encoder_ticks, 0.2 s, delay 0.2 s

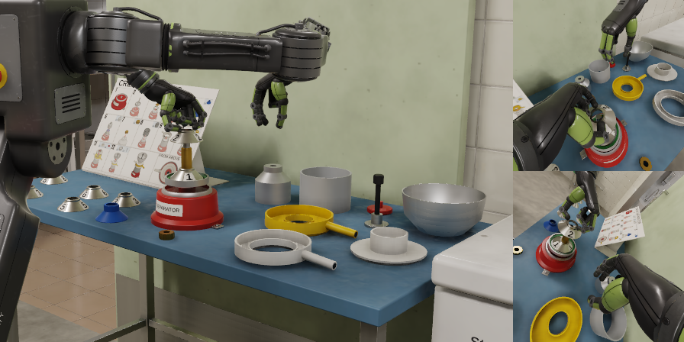R joints 80 70 -76 82 115 -70 -53, 497 -380 238, -1 0 -100, 50 87 0, 38, tips 15 20 124, 24 74 125, 6 73 125, -10 40 66, -21 39 59. L joints 83 7 -92 86 73 -42 56, 449 -197 209, -29 -37 -88, -79 61 0, 18, tips 17 -23 107, 17 -68 108, 6 -45 65, -10 -42 58, -22 -41 53. Torso joints 437. Base. Camera -1216 -840 524, 94 27 -22, 28 -96 1
2958,2846,1180,2976,3355,1247,1441,38,15,20,124,24,74,125,6,73,125,-10,40,66,-21,39,59,2990,2124,1000,3023,2877,1570,2682,18,17,-23,107,17,-68,108,6,-45,65,-10,-42,58,-22,-41,53,437,0,0,2048

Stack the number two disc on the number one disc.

2958,2845,1180,2976,3355,1247,1441,38,15,20,124,24,74,125,6,73,125,-10,41,66,-21,39,59,2970,2123,989,3021,2847,1583,2689,3,17,-25,105,18,-62,106,6,-45,65,-10,-42,57,-21,-41,53,437,0,0,2048
